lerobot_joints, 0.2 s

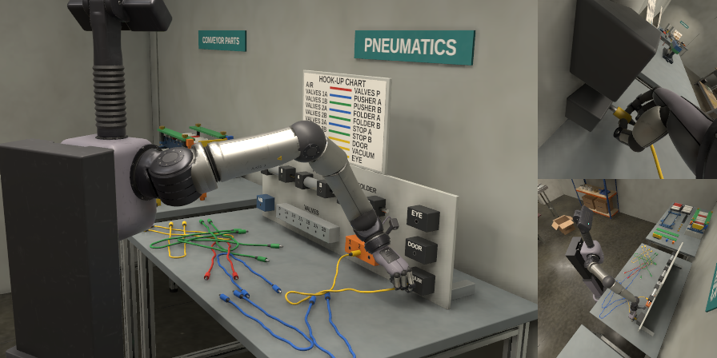R joints 117 46 2 76 93 53 -26, 448 -540 886, 24 -16 -96, -56 -83 0, 2, tips 15 28 89, 15 48 91, 6 37 52, -8 36 47. Torso joints 825. Base. Camera -932 -947 1488, 85 48 -23, 50 -87 1
{"j1.pos": 117.5, "j2.pos": 45.6, "j3.pos": 1.6, "j4.pos": 75.8, "j5.pos": 93.1, "j6.pos": 53.3, "j7.pos": -26.2, "grip.pos": 3, "thumb_x.pos": 14.9, "thumb_y.pos": 27.5, "thumb_z.pos": 89.5, "index_x.pos": 15.4, "index_y.pos": 47.8, "index_z.pos": 91.5, "middle_x.pos": 5.6, "middle_y.pos": 37.4, "middle_z.pos": 51.9, "ring_x.pos": -8.4, "ring_y.pos": 36.0, "ring_z.pos": 46.8, "t1.pos": 824.9, "forward.pos": 0.0, "left.pos": 0.0, "turn_left.pos": 0.0}

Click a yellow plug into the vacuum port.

{"j1.pos": 120.4, "j2.pos": 45.9, "j3.pos": -0.7, "j4.pos": 80.4, "j5.pos": 91.0, "j6.pos": 53.1, "j7.pos": -22.9, "grip.pos": 0, "thumb_x.pos": 18.9, "thumb_y.pos": 49.5, "thumb_z.pos": 75.1, "index_x.pos": 20.4, "index_y.pos": 27.1, "index_z.pos": 76.0, "middle_x.pos": 5.6, "middle_y.pos": 37.4, "middle_z.pos": 52.0, "ring_x.pos": -8.4, "ring_y.pos": 36.7, "ring_z.pos": 46.2, "t1.pos": 824.9, "forward.pos": -0.1, "left.pos": -0.1, "turn_left.pos": 0.0}
